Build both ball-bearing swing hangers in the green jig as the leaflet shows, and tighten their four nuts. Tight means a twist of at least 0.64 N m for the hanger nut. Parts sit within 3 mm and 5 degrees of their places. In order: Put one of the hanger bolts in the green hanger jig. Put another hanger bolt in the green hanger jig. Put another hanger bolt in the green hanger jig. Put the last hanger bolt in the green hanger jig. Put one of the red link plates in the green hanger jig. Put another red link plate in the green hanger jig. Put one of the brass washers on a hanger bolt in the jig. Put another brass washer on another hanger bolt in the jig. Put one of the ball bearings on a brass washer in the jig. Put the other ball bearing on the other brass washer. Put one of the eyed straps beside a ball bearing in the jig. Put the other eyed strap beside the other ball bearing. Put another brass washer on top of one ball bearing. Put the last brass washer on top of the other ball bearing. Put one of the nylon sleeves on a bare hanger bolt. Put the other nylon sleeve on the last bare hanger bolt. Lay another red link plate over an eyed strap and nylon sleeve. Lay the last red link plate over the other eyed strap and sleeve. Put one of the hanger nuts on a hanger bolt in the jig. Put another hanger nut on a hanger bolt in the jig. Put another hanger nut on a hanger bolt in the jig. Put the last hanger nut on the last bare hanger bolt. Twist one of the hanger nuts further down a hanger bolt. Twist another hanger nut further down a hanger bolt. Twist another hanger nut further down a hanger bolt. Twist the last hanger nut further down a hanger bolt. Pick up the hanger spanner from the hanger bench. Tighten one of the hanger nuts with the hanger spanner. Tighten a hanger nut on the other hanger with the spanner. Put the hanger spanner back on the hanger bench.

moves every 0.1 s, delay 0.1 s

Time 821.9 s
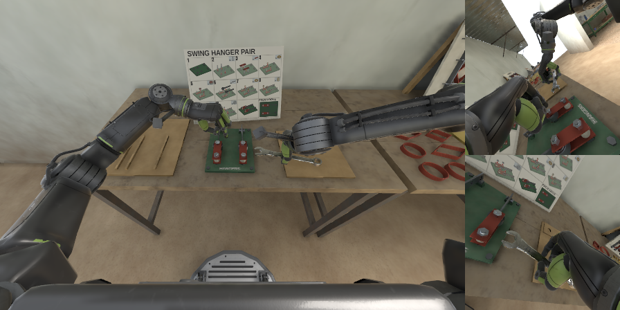C550 R542597333503600501522499598004t518532607i518560608m506543570r490540563l479540557e603518290 L490589347551585488417552522000t521456580i517452624m506456574r490460566l477461560e407575301 E500550

R457487504500498500500 L448495499503520509500e503477509
R450493505500498501500 L449495499504520509500
R450494506500497501500 L450495499504519508500
R459496504e463496516 L459496498504516507500
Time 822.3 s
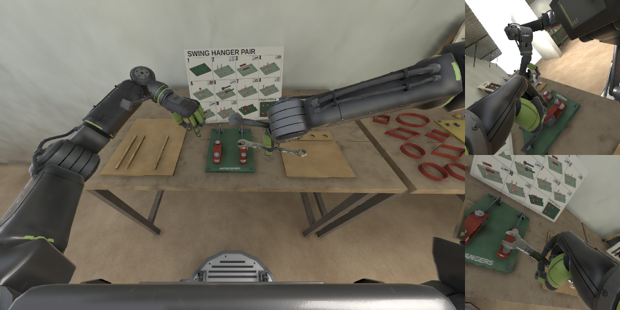C550 R524592335503600500519499598004t518532607i518560608m506543570r490540563l479540557e586514299 L468587347535592481422540548000t521456580i517452624m506456574r490460566l477461560e409567304 E500550

R468496502500498500500e470496510 L468497497504513506500e500481504
R473496502500498501500e475499508 L473497497503512505500e497473503
R475498502500498501500e477500507 L474497498503511504500e496465502
R476498503e478502507 L477497498503509504500e498463501
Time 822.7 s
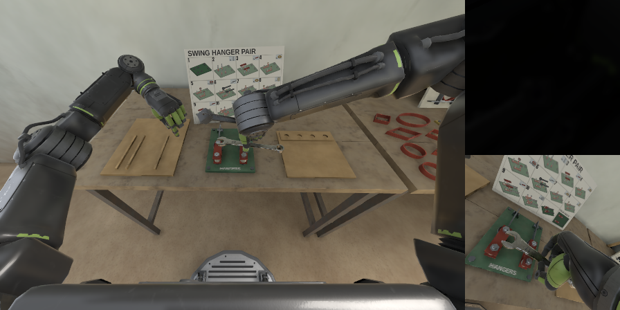C550 R508591337503600500516499599004t518532607i518560608m506543570r490540563l479540557e574513303 L451586347524595480431531566000t521456580i517452624m506456574r490460566l477461560e407555305 E500550

R478498502e480503506 L478497498503508504500e501464500
R480498502501499501500e481503505 L479498498502508503500e505464501
R479498502501498501500e481503505 L480498498502509503500e511464501
R479499502e480503504 L479498498503509503500e514466502
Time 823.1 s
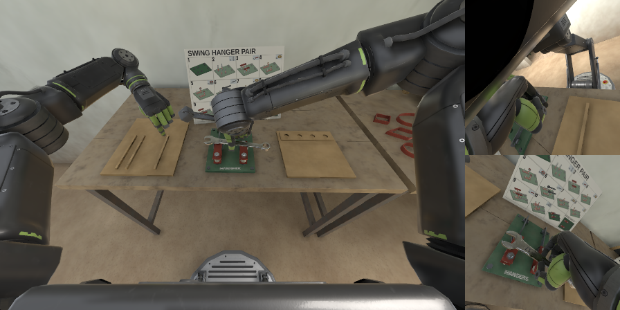C550 R498591338502600501514499599004t518532607i518560608m506543570r490540563l479540557e566514305 L441586347517597481439525575000t521456580i517452624m506456574r490460566l477461560e408540304 E500550

R479500502500499500500 L479499498503508503500e517470502
R478499502500498500500 L478499497504508503500e514476501
R478498502 L478499496504508503500e508484499
R475499502500499501500 L481499496503507503500e504491499
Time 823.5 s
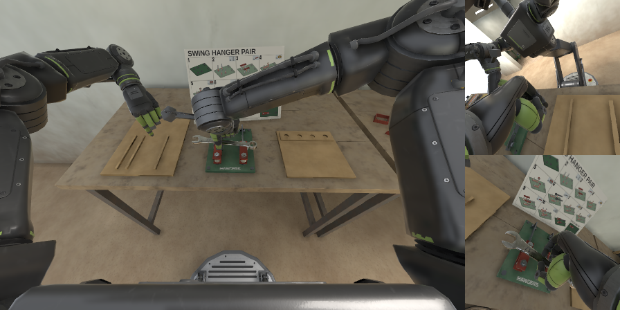C550 R488591339502600500512499599004t518532607i518560608m506543570r490540563l479540557e556515306 L431585346511598485448518583000t521456580i517452624m506456574r490460566l477461560e413528304 E500550

R464501504501498501500e469513505 L491499497e503496500
R462502504501497501500e470522507
R478500502e483517505 L501500499
R496498500
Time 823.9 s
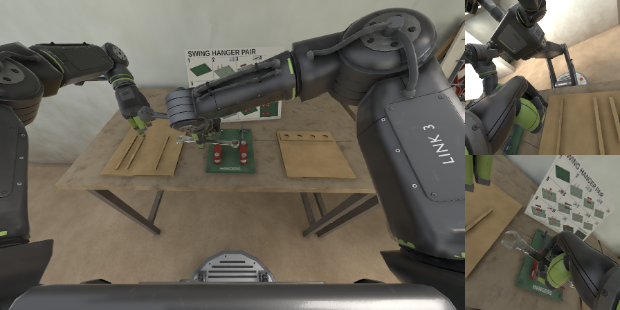C550 R475592341502600500509499600004t518532607i518560608m506543570r490540563l479540557e546522308 L429585346510599486450517585000t521456580i517452624m506456574r490460566l477461560e414527304 E500550

hold
hold
R501499499
hold
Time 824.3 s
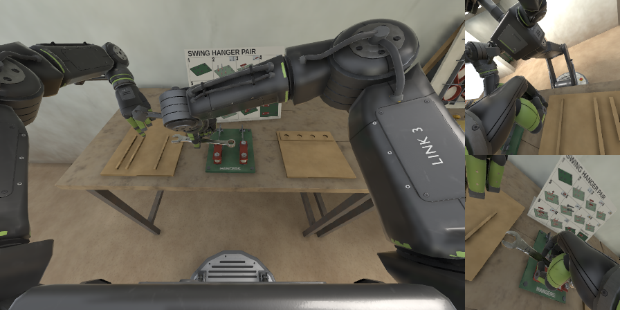C550 R474592341501600501509499600004t518532607i518560608m506543570r490540563l479540557e546522309 L429585346509599486450517585000t521456580i517452624m506456574r490460566l477461560e414527304 E500550

L501499498
hold
L502498498
hold
